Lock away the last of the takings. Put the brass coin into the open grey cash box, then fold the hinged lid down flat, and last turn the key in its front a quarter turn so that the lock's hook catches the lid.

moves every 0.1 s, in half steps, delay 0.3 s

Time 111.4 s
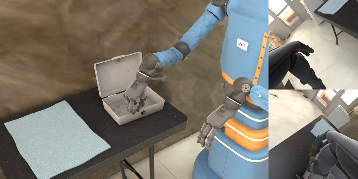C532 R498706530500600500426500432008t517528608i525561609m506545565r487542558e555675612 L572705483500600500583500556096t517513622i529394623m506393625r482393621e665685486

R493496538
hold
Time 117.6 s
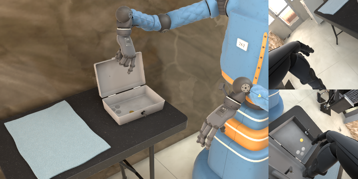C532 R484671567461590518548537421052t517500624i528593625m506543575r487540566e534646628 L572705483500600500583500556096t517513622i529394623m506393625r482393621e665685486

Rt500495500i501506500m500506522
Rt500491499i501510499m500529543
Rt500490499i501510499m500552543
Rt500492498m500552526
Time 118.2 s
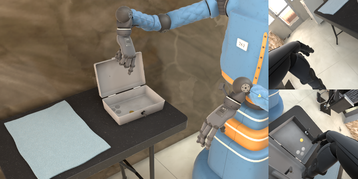C532 R484671567461590518548537420063t517495623i528600625m506549599r487540566e534646628 L572705483500600500583500556096t517513622i529394623m506393625r482393621e665685486

hold
R500496504t500502501i500499500m500500499
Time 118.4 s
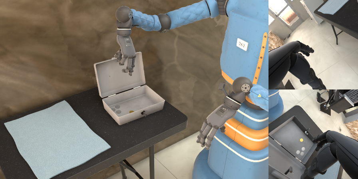C532 R484671567461590518548537420092t517488622i529605624m506589625r487540566e534646628 L572705483500600500583500556096t517513622i529394623m506393625r482393621e665685486

R493496517m500498500
R485494531i500496501
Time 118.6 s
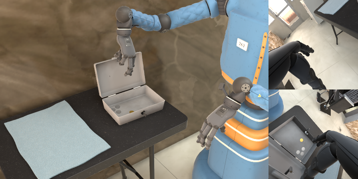C532 R484671567461590518548537420096t517487622i529604624m506604625r487540566e534646628 L572705483500600500583500556096t517513622i529394623m506393625r482393621e665685486

R481494537501500502500t500503501i500497501m500498500
R481494537t500508502i500494501m500495500r500500499
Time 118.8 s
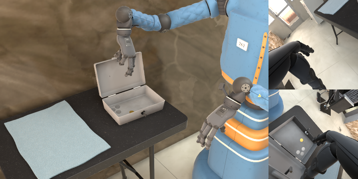C532 R484671567461590518548537420096t517487622i529606624m506606625r487540566e534646628 L572705483500600500583500556096t517513622i529394623m506393625r482393621e665685486

R483498536t500505501i500497500r500500501
R484500534t500509502i500496501m500496501r500500499
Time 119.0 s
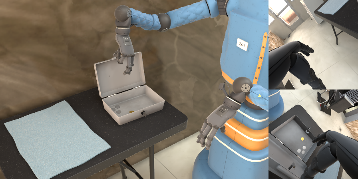C532 R482671570461590518548537420096t517489622i529603624m506604624r487540566e534645630 L572705483500600500583500556096t517513622i529394623m506393625r482393621e665685486

R484508534t500500499i500500499m500498500r500500501
R486514528t500503500i500498500m500497500
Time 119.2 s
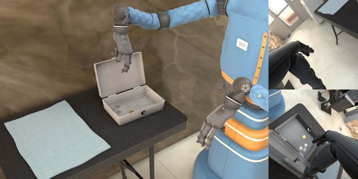C532 R480670574460590519548538421093t517492623i528600625m506603624r487540566e533645632 L572705483500600500583500556096t517513622i529394623m506393625r482393621e665685486

R489524522t500513502i500493501m500492500r500501498
R491530516t500500499i500499500m500499500r500501500
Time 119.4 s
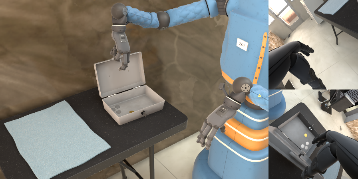C532 R478671578460590519548537421086t517496624i528598625m506600625r487540566e533644634 L572705483500600500583500556096t517513622i529394623m506393625r482393621e665685486

R493534508t500509500i500495500m500495500r500500499
R496532502t500492498i500502499m500502500r500500502
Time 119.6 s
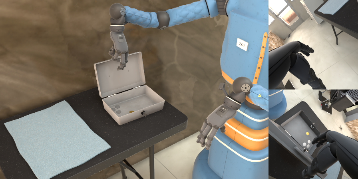C532 R476672581460590519548537421083t517497624i528597625m506598625r487540567e533645636 L572705483500600500583500556096t517513622i529394623m506393625r482393621e665685486

R504518491t500495499
R513500482t500495499i500502500m500501500r500500501
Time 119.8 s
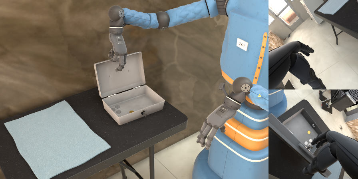C532 R475675583460590519548537421074t517503625i528594626m506594625r487541565e533646637 L572705483500600500583500556096t517513622i529394623m506393625r482393621e665685486

R522484465
R530474454t500502500i500498500m500498500
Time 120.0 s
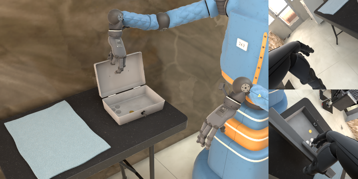C532 R474679583460590519548537421072t517505625i528592625m506594625r487541566e534647637 L572705483500600500583500556096t517513622i529394623m506393625r482393621e665685486

R537472446499498503500t500504501i500499500
R540478443497498506500t500513501i500495500m500495500r500500498
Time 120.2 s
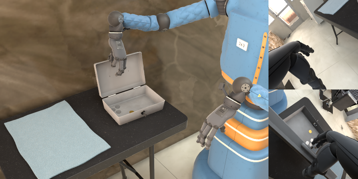C532 R475681581460590519548537421079t517499624i528595625m506595625r487541567e534648636 L572705483500600500583500556096t517513622i529394623m506393625r482393621e665685486

R542486439496496509500t501526500i499489501m500489499r500500497
R544496438497494511500t501529498i499487501m500487499r500500497
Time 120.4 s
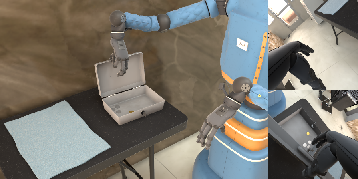C532 R477678576460590519548537421079t517498623i528594625m506594625r487541567e534648634 L572705483500600500583500556096t517513622i529394623m506393625r482393621e665685486

R544508438504494516500t502531495i499486500m500486498r500500497
R540518440510494519500t501518497i500492500m500492499
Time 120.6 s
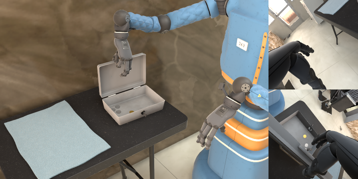C532 R481676570458589517548538421074t517502624i528592625m506593625r487541566e534649631 L572705483500600500583500556096t517513622i529394623m506393625r482393621e665685486

R540528443514494522500t500502500i500498500m500499500r500500499
R537534446517494523500t499483503i501505500m500504501r500500502
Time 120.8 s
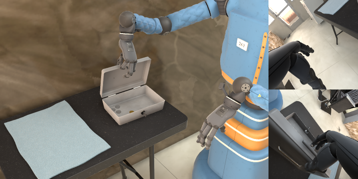C532 R486676563454588515548539421047t517520624i527584626m506584624r487541564e535650629 L572705483500600500583500556096t517513622i529394623m506393625r482393621e665685486

R535544454517494523500t499474502i501508499m500506501r500500504
R528552463516494521500t499478501i501507499m500505501
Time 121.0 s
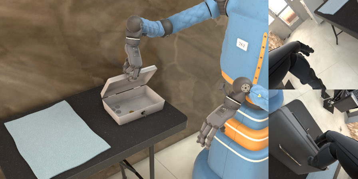C532 R490678556447583518546545424025t518536621i526577626m506578623r487541563e536652625 L572705483500600500583500556096t517513622i529394623m506393625r482393621e665685486

R522554473515492519500m500503500
R518550479514492518500
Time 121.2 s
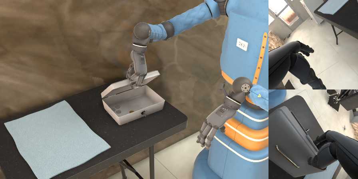C532 R494682550440577522544554428032t518531623i526578626m506580624r487541563e538654621 L572705483500600500583500556096t517513622i529394623m506393625r482393621e665685486

R515546485513494516500t500498500
R513542486512494514500
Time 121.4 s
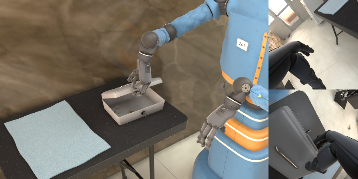C532 R497688546433570525540562433054t517514624i527584625m506586625r487540566e540656617 L572705483500600500583500556096t517513622i529394623m506393625r482393621e665685486

R511530487508494511500m500497500
R511516487506496508500m500497499
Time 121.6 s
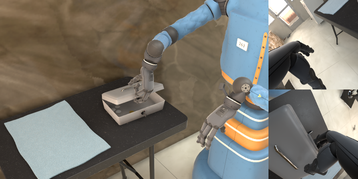C532 R498692544429565526538567436060t517510624i527585625m506587625r487541566e542658615 L572705483500600500583500556096t517513622i529394623m506393625r482393621e665685486

R512508489503498505500m500496499
R510508490
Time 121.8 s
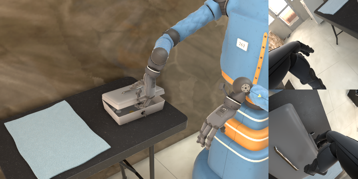C532 R499698542425560528535572441061t517509624i527586625m506588625r487541566e543660613 L572705483500600500583500556096t517513622i529394623m506393625r482393621e665685486

R506510494
R504510495i500498500m500501501
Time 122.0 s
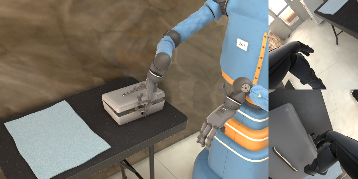C532 R500701540422555529533576444061t517508624i527586625m506587625r487541566e544660611 L572705483500600500583500556096t517513622i529394623m506393625r482393621e665685486

R506510494
R506508494i500496500
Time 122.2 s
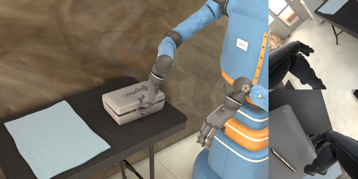C532 R501702539421554528533577445061t517508624i527587625m506585624r487541566e545661610 L572705483500600500583500556096t517513622i529394623m506393625r482393621e665685486

R509506491
R511502487i500499500
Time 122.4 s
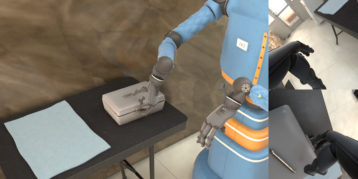C532 R501704538421554528533577445061t517508624i527588625m506584624r487541566e546661609 L572705483500600500583500556096t517513622i529394623m506393625r482393621e665685486

Ri500501500
hold
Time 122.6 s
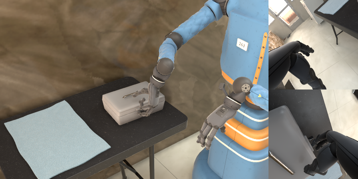C532 R502705538421554528533577445060t517508624i527585625m506586625r487541566e546662608 L572705483500600500583500556096t517513622i529394623m506393625r482393621e665685486

hold
hold
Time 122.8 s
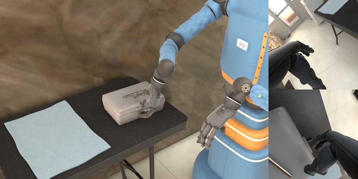C532 R503706536421554528533577445060t517508624i527584625m506586625r487541566e547662607 L572705483500600500583500556096t517513622i529394623m506393625r482393621e665685486

R509490491508488494500t500502500i500497500m500497500
R516484480517478489500t500504500i500498500m500498499
R520484478520476487500t501517498i499491499m500492498r500500498
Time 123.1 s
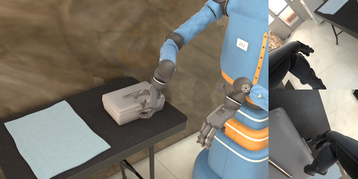C532 R503706536421554528533577445060t517508624i527585625m506586625r487541566e547662607 L572705483500600500583500556096t517513622i529394623m506393625r482393621e665685486

R518490483519476485500t500503500i500496500m500496500r500500501
R517496493519476485500t500504500i500495500m500496501
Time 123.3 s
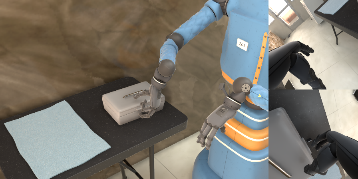C532 R504705535421555527536577448059t517509624i527584625m506585625r487541566e547661606 L572705483500600500583500556096t517513622i529394623m506393625r482393621e665685486

R518502500518476488500t500500501i500496501m500496501r500500501
R520504503518476488500t500503500m500495500
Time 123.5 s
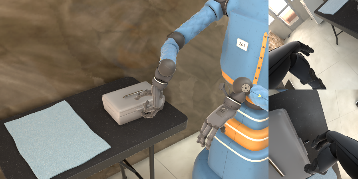C532 R506704532421557524545579458051t517514624i527581625m506582624r487541566e548658601 L572705483500600500583500556096t517513622i529394623m506393625r482393621e665685486

R519506506518476486500t500509499i500496500m500495499r500500499
R518508508519474485500t501521495i499489497m500490497r500500497
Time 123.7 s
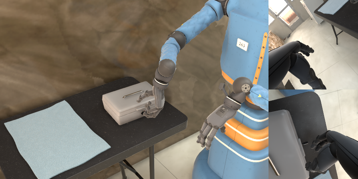C532 R508704531423560521553579468045t517517623i526578624m506579624r487541567e549656598 L572705483500600500583500556096t517513622i529394623m506393625r482393621e665685486

R518510508519474485500t500502500i500496499m500496500r500499500
R517508507518476488500t500501500i500497500m500498500
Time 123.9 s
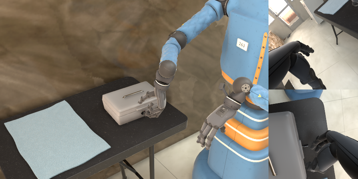C532 R510705531423562518558578479041t517518624i526575625m506576625r487541567e549656597 L572705483500600500583500556096t517513622i529394623m506393625r482393621e665685486

R519508506518476488500t500502500i500497500m500498500r500500498
R517508507519476485500t500497501i500502501m500501501r500500501
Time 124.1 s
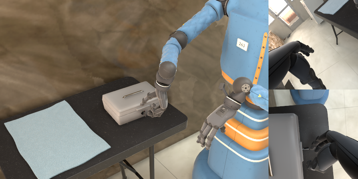C532 R512706531425565515564576491029t517526622i526571624m506572624r487541566e550655595 L572705483500600500583500556096t517513622i529394623m506393625r482393621e665685486

R514508509519476485500t500504500i500499500m500497500r500501500
R509506509518476486500t499496501i500500501m500500501r500500502
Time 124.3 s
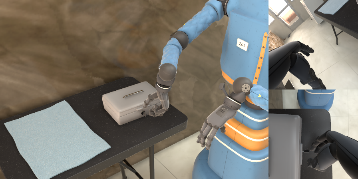C532 R514707532427567513568573503025t517527623i526569624m506570624r487540566e551655593 L572705483500600500583500556096t517513622i529394623m506393625r482393621e665685486

R505506513518476488500t500502500i500498500m500499500e509480475
R499506514520476487500t501509498i500495499m500496499r500500498e512472471
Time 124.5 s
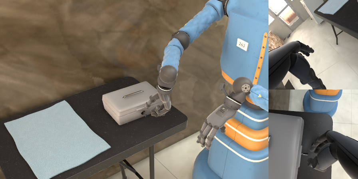C532 R515708532429570511571570512022t517530622i525567624m506569623r487540565e552654591 L572705483500600500583500556096t517513622i529394623m506393625r482393621e665685486

R492504515518478488500t500499500i500499500m500499500r500500501e515474469
R497500511510486493500t500505499i500496499m500497499r500500499e512488480
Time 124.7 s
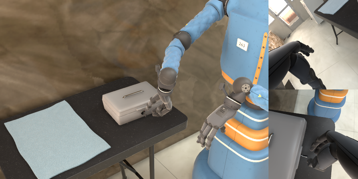C532 R516710533433573510573563526022t517529623i525568624m506568624r487540566e554653589 L572705483500600500583500556096t517513622i529394623m506393625r482393621e665685486

Rt499494502i500501501m500500501r500500502e506496490
Rr500500501
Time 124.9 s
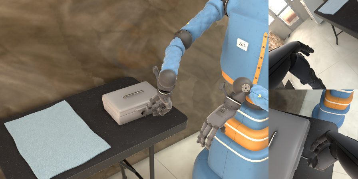C532 R516711534435576509573557538020t517530623i525566624m506567624r487540566e554650586 L572705483500600500583500556096t517513622i529394623m506393625r482393621e665685486

R502498504
R499500503
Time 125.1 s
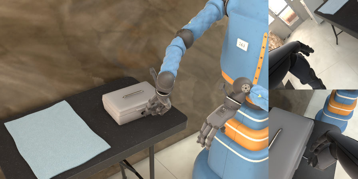C532 R516712535437577509572553545017t517531622i525565624m506566624r487540566e555649585 L572705483500600500583500556096t517513622i529394623m506393625r482393621e665685486

R492508506
R484516508500502500500
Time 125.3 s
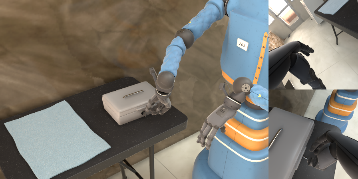C532 R516712535437577509572553545020t517529623i525565625m506566624r487540567e555648585 L572705483500600500583500556096t517513622i529394623m506393625r482393621e665685486

R479522511
R481520510
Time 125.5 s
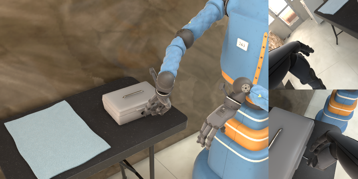C532 R516712535437577509572553545021t517528624i525566625m506566625r487540567e555648584 L572705483500600500583500556096t517513622i529394623m506393625r482393621e665685486

R489510508
hold
